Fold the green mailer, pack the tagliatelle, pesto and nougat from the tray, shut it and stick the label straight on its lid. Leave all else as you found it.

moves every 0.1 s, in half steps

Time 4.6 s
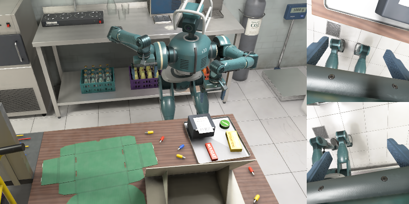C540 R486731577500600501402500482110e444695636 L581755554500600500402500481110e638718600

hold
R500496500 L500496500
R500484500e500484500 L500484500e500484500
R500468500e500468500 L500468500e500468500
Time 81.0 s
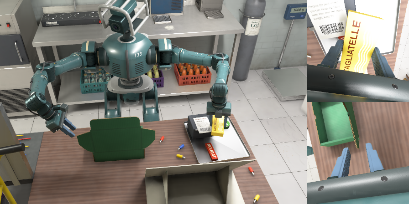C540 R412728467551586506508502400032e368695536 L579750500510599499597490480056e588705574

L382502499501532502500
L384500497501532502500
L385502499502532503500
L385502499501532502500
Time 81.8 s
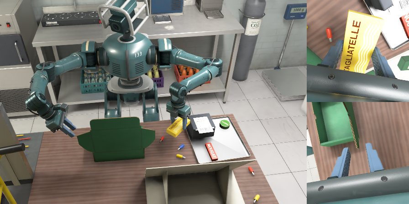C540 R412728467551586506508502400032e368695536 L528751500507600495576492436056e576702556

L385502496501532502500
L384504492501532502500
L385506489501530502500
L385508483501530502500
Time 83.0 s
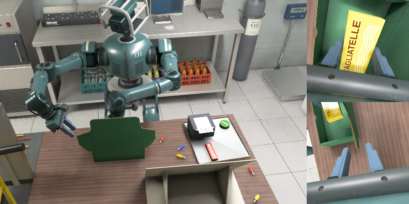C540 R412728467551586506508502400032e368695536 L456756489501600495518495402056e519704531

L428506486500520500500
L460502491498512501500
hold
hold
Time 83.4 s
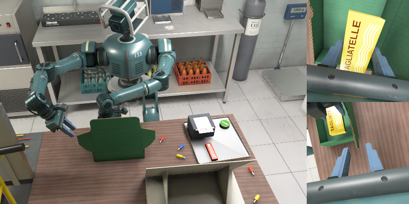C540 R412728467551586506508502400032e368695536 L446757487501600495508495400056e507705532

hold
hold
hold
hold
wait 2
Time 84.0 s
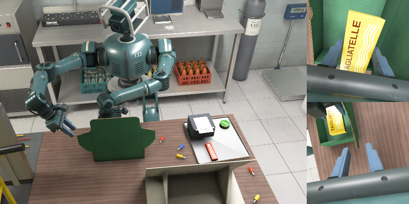C540 R412728467551586506508502400032e368695536 L446757487501600494508494401056e508705532

L504526499
L507558499
L507590499
L503600500
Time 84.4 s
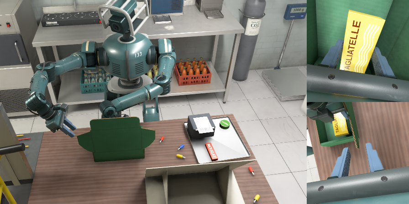C540 R412728467551586506508502400032e368695536 L447767486501600494509494401056e509710531

L500580500
L498550501500500500507
L500522500
hold
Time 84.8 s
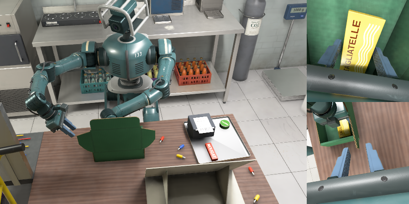C540 R412728467551586506508502400032e368695536 L447780487501600494508494401063e508717532

L500500500
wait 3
L500472500
L500440500
L502410499
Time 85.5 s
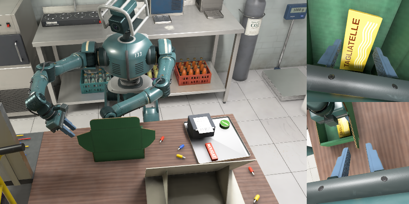C540 R412728467551586506508502400032e368695536 L447774487501600494509494401063e509714531

L506398501500500500512
L527400505
L554416511
L585448515503500500500
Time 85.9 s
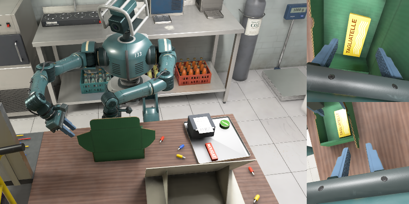C540 R412728467551586506508502400032e368695536 L453754488501600494509494401075e516703531

L602478519
L612496519
L612498519
L612500519e602496527
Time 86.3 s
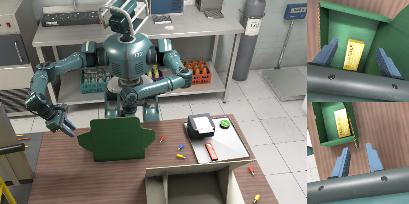C540 R412728467551586506508502400032e368695536 L475751492500600495509495400075e538702534

L613500521503500500500e597494533
L613500521
L611500522
L611500525502500499500
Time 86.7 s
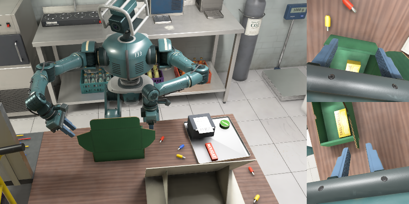C540 R412728467551586506508502400032e368695536 L495751495500600496509496400075e559702542

L611502528
L609506532
L608508534504500499500
L607508536
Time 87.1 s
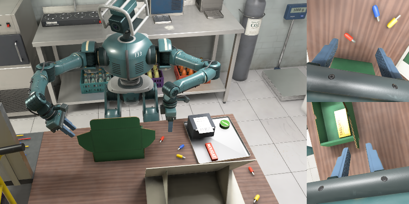C540 R412728467551586506508502400032e368695536 L521752503500600497508497400075e576704555

L606508539
L606510539
L606510539
L605510537
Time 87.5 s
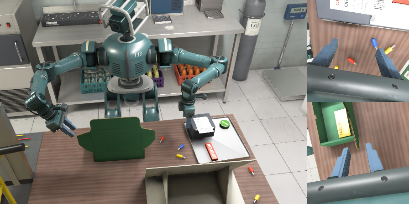C540 R412728467551586506508502400032e368694536 L544754511500600498508498400075e588707572

L606508539503500500500
L606508539
L605510540
L606510539
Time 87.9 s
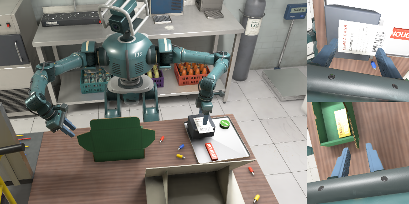C540 R412728467551586506508502400032e368694536 L566756519500600499508499400075e594710588

L606510539502500499500
L606508539
L602508537
L589508532
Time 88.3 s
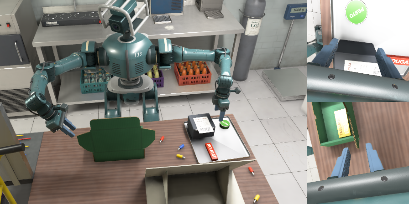C540 R412728467551586506508502400032e368694536 L586757526500600499508499400075e597711601

L568506525
L538504513502500499500
hold
hold
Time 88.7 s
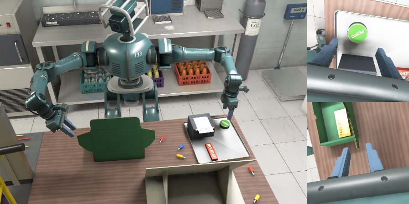C540 R412728467551586506508502400032e368694536 L598758531500600500508500400075e597712605

hold
hold
hold
L502526503500500500503
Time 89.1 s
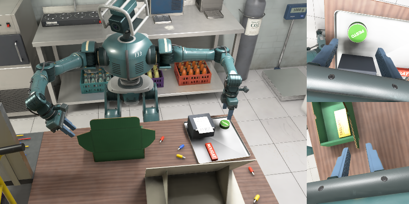C540 R412728467551586506508502400032e368694536 L597759531500600500508500400076e597712605

L503554508
L505582509
L503592508500500500497
L502580506
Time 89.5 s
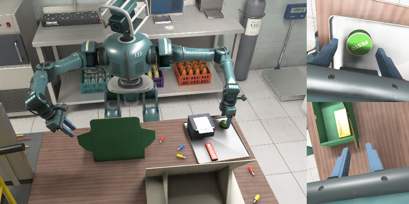C540 R412728467551586506508502400032e368694536 L598776532500600501508501400075e597713607

L501552502498500501497
L499522498
L500506500500500500497
hold
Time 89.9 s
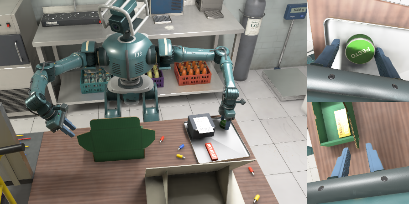C540 R412728467551586506508502400032e368694536 L598780532500600500508500400069e597713606

L500500500500500500497
hold
L500500500500500500497
hold
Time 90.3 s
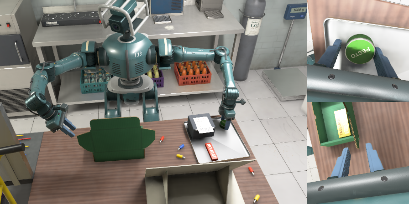C540 R412728467551586506508502400032e368694536 L598780532500600500508500400063e597713606

L500500500500498500497
hold
L500500500500500500497
hold
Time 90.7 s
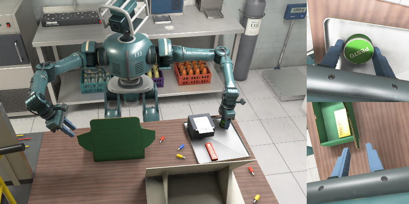C540 R412728467551586506508502400032e368694536 L598780532500600500509500400057e597713606

L500500500500500500497
hold
L500500500500500500497
hold
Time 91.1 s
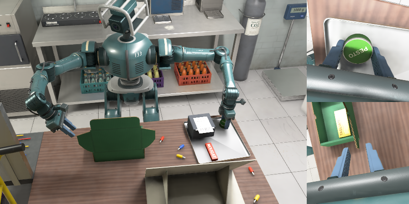C540 R412728467551586506508502400032e368694536 L598780532500600500509500400053e597713606

hold
hold
L500472500
L500440500
L500408500
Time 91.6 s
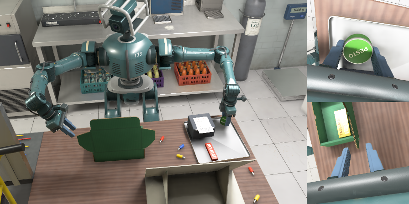C540 R412728467551586506508502400032e368694536 L598772532500600500509500400053e597713607

L497394500
L481394492
L458408485
L428442473
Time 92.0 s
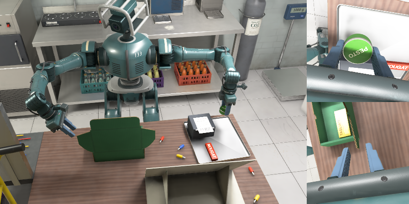C540 R412728467551586506508502400032e368694536 L594754531500600500509500400053e597711605

L406476464
L392496460499500498500
L391502461
L391500461e484492434
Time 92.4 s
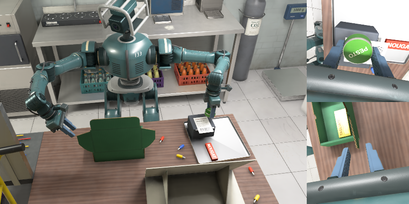C540 R412728467551586506508502400032e368694536 L573751523501600499509499400053e596711593

L391500461498500501500e480492426
L392500460e475494423
L391502461e470492422
L392500460498500501500e464490422
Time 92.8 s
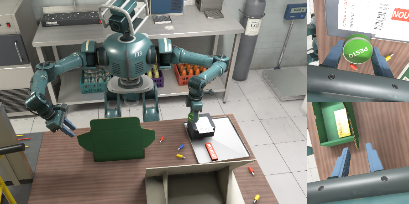C540 R412728467551586506508502400032e368694536 L550751515501600499509498400053e590709577

L392498460e456496418
L392498460498500501500e447496417
L392498460497500500500
L391500461
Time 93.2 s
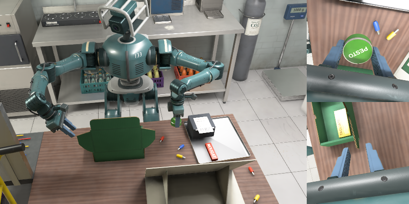C540 R412728467551586506508502400032e369695536 L528751506501600498509498400053e580708560

L391500461
L392506463498500501500
L392510466
L391514468
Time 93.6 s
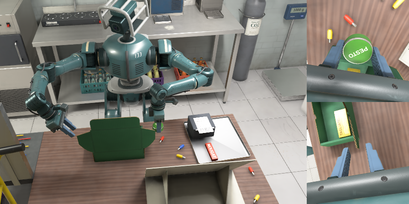C540 R412728467551586506508502400032e369695536 L502752497500600497509497400053e564708545

L391518468497502500500
L391520468
L394520469
L408518473497500502500
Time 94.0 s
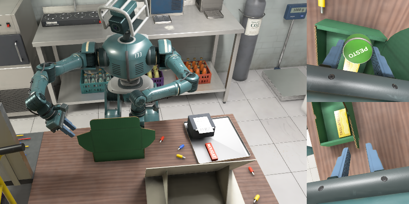C540 R412728467551586506508502400032e369695536 L479756491501600496508496400053e544709535

L428514480
L461506490
hold
hold
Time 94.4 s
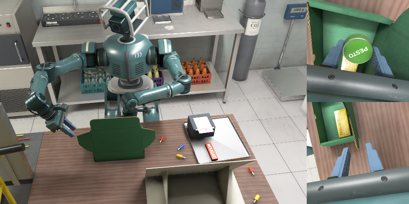C540 R412728467551586506508502400032e369695536 L472758489500600495508495400053e535710532

hold
L502528499
L500560500
L500590500
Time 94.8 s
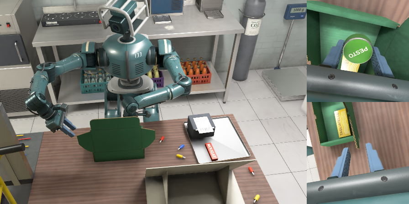C540 R412728467551586506508502400032e369695536 L472766489500600495508495400053e535713532

L500598500
L500582500
L500550500500500500508
L500520500
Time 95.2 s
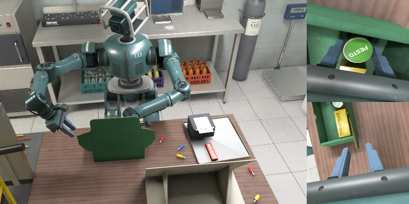C540 R412728467551586506508502400032e369695536 L473780489500600495508495400057e535721533

hold
L500500500
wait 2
L500474500
L500444500
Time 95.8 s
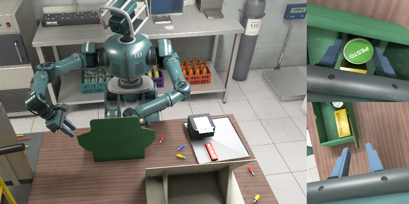C540 R412728467551586506508502400032e369695536 L473781489500600495508495400061e535720533

L500416500
L503402500499500498497
L517398505500506500500
L536408510502516499497
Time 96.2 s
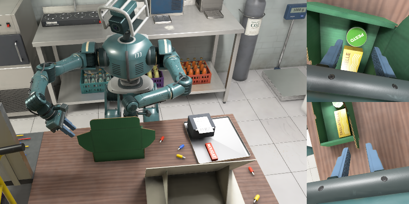C540 R412728467551586506508502400032e369695536 L473762489500600494508494400058e537711533

L565438515502528499500
L589468519502538499500
L604490525502542499500
L605496524502544499500
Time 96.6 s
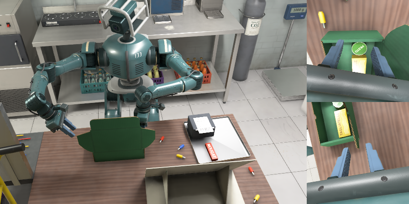C540 R412728467551586506508502400032e369695536 L490751493500600495482495402055e552707538

L606500519503546498500
L605504511503546498500
L606506503504546499500
L606508493503546500500
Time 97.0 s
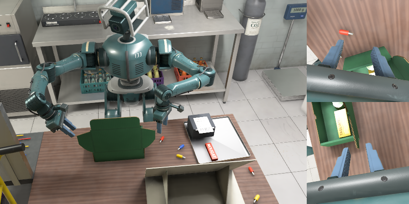C540 R412728467551586506508502400032e369695536 L513751496499600497451497413055e568709548

L606510483502546499500
L604512477500546497500
L603514475502546499500
L603514475502546499500
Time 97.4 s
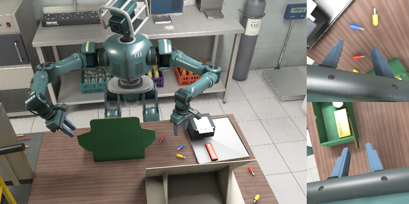C540 R412728467551586506508502400032e369695536 L532753493499600498428498430055e576711555

L606512476502546499500
L606512476500546497500
L603514475500546497500
L600514475502544499500
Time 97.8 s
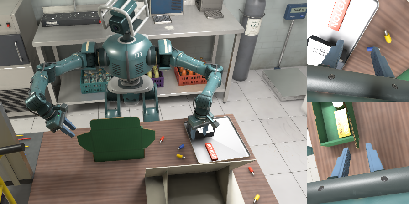C540 R412728467551586506508502400032e369695536 L554756488499600499410499457055e579712558

L585510479502538499500
L569508484500530497500
L538504490499518498500
hold
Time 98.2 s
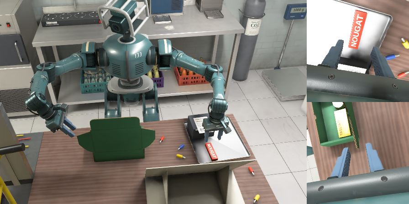C540 R412728467551586506508502400032e369695536 L571758484500600500402500481055e578712558

hold
hold
hold
hold
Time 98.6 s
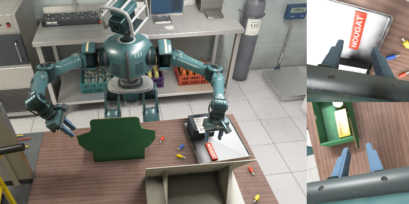C540 R412728467551586506508502400032e369695536 L571758484500600500402500482055e578712558

L506526501
L510554500
L512584499
L506594498500500500497
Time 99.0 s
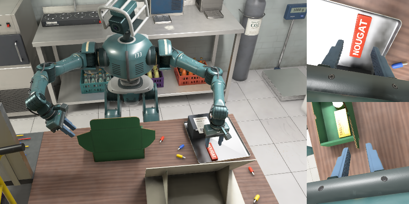C540 R412728467551586506508502400032e369695536 L573771484500600500402500482054e579716558

L502580499e497526500
L500552500500500500497e498512501
L500522500
L500506500500500500497
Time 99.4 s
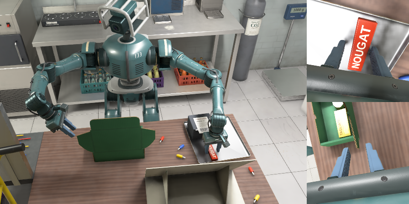C540 R412728467551586506508502400032e369695536 L573780484500600500402500482049e578720558

hold
L500500500500500500497
hold
L500500500500500500497
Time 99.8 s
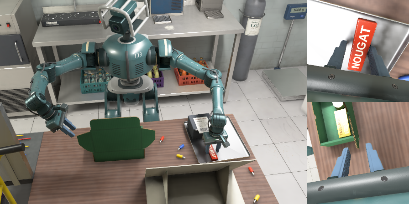C540 R412728467551586506508502400032e369695536 L573780483500600500402500482040e578720558

hold
L500500500500500500497
hold
L500500500500500500497
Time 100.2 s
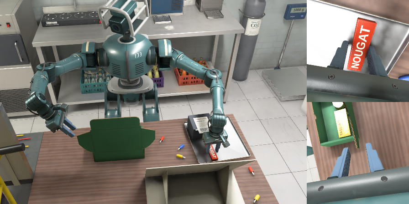C540 R412728467551586506508502400032e369695536 L573780483500600500402500482034e578720558

hold
L501500502500500500497
hold
L503500500500500500497
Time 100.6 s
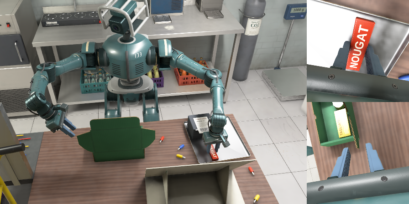C540 R412728467551586506508502400032e369695536 L573780484500600500402500482031e578720558

hold
L500500500
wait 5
L498502501
hold
hold
hold
L500472500
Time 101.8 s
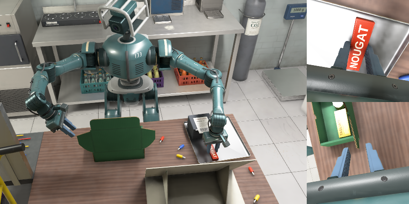C540 R412728467551586506508502400032e369695536 L573780484500600500402500482030e578720558

L500442500
L499408498
L496392501
L478392504500492500500
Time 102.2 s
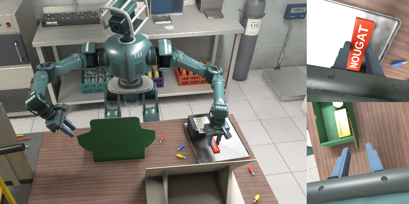C540 R412728467551586506508502400032e369695536 L573764484500600500402500482030e579714558

L455408510500482500500
L425444518500470500500
L400476525500462500500
L390496528500456500500
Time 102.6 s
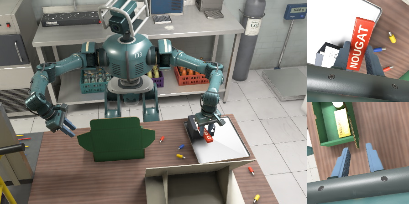C540 R412728467551586506508502400032e369695536 L559751487500600500407500463030e579709558

L385500529500454500500
L385502529501454502500
L387502528501454502500
L387500528500454500500e468490469
